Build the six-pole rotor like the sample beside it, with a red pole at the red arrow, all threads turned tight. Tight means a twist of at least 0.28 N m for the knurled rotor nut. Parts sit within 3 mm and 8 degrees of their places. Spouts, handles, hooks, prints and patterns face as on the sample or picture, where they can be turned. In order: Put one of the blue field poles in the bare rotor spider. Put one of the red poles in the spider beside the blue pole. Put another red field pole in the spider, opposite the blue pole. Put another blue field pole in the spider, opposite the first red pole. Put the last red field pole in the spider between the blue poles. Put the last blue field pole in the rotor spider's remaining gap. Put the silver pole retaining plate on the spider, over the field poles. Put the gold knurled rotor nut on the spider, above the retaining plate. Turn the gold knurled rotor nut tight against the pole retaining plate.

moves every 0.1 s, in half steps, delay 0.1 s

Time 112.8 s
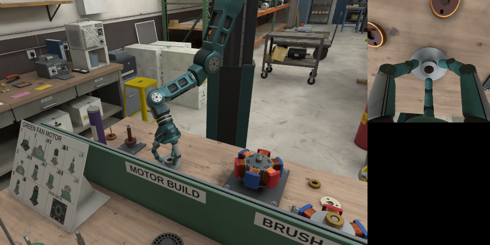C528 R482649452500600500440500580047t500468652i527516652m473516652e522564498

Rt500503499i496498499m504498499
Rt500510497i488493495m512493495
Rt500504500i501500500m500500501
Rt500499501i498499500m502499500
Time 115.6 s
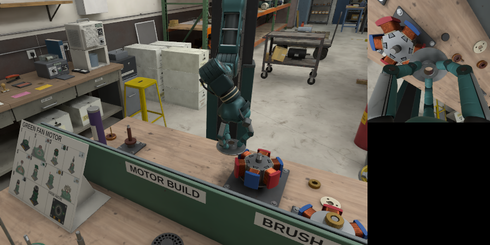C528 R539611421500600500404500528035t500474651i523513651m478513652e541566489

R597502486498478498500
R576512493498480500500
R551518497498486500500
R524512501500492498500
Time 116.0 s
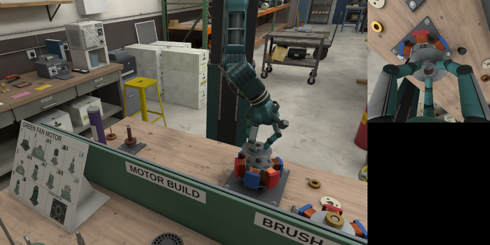C528 R559613418499600500401499512035t500474651i523513651m478513652e547565486

hold
hold
hold
hold
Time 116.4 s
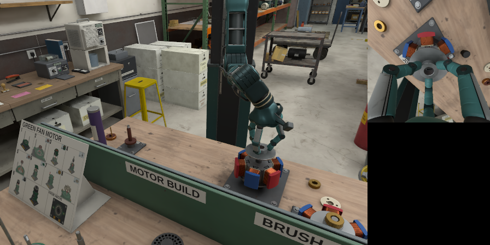C528 R560614418500600500401500510035t500474651i523513651m478513652e548565486

hold
hold
R500502502
R499506504
R499508504
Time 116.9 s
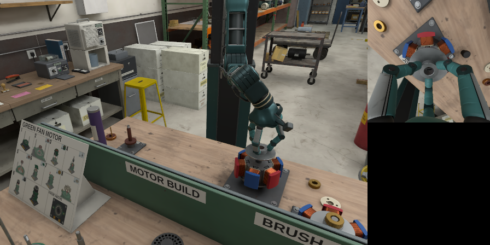C528 R560615419500600500401500510035t500474651i523513651m478513652e548565486

R500508502
R500510500
R500512500
R500516500500500502500
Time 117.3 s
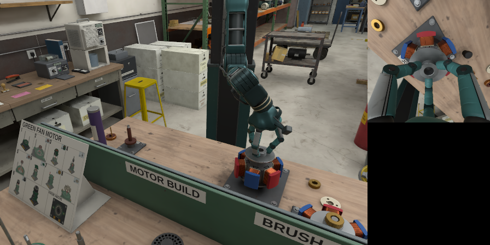C528 R560618419500600500401500510035t500474651i523513651m478513652e548565486

R500522500
R500520500
R500516502
R500512500i471484482m530484481
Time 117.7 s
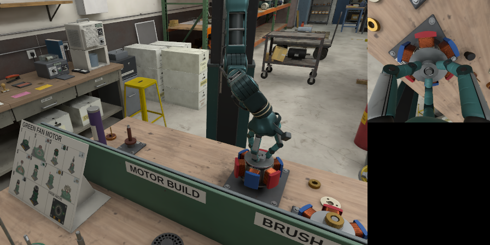C528 R560623419499600500401499510035t500474651i523513651m478513652e548565487

R500510500t500517493i477487488m523488488
Rt500506498i492495497m508496497
Rt500499500i501500500m499500500
R500498502t500499500
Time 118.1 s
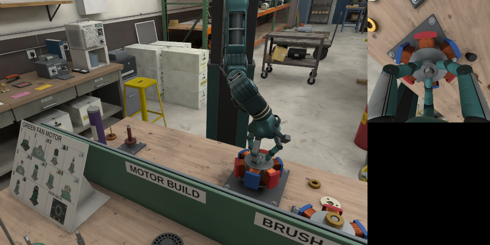C528 R560624419500600500401500510038t500473651i524514652m476514652e548565486

Rt500498500i501501500m499501500
R500498500t500498500i501501500m499501500
Rt500497500i502501500m498501500
Rt500499500
Ri502501500m498501500
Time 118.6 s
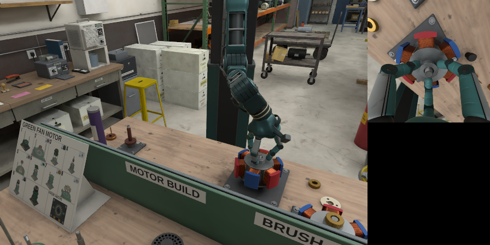C528 R560624419500600500401500510044t500470652i526515652m474515652e548565487

R500496500t500499500i502501500m498501500
R500482500t500498500m498501500
R504466501500502500500t500498501
R524456499500508500500
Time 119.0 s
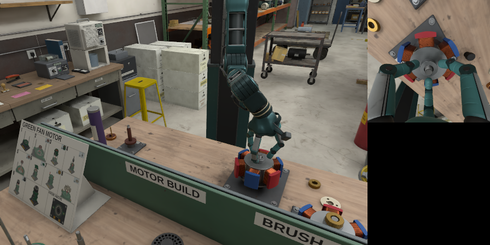C528 R560621419499600500401500511048t500468652i528516652m472516652e548565487

R549456497500514500500
R579474495500524500500
R602498492500532498500
R610522494500536498500
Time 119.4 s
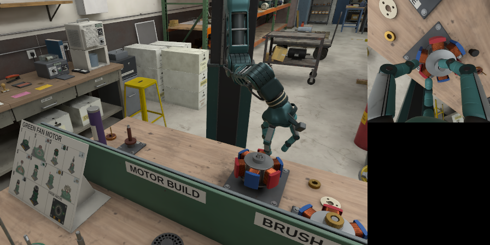C528 R573614418499600500403499525048t500468653i528516652m472516652e551566487

R608536495500536500500
R600550494500536500500
R594560493498534500500
R584566494498534500500
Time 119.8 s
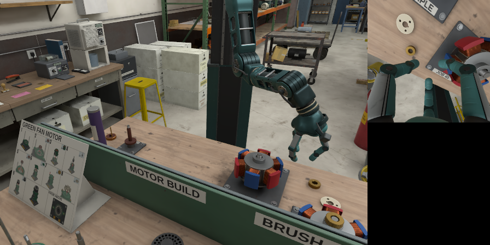C528 R596623416499600501413499550049t500468653i528516652m472516652e559565487

R571568496498532498500
R551562497498526498500
R531548498498518500500
R512528500498510500500
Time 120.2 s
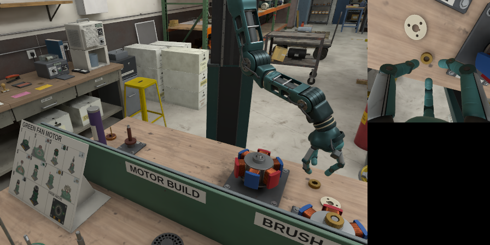C528 R610637416500600501426499567049t500468653i528516652m472516652e566563484

hold
hold
hold
hold
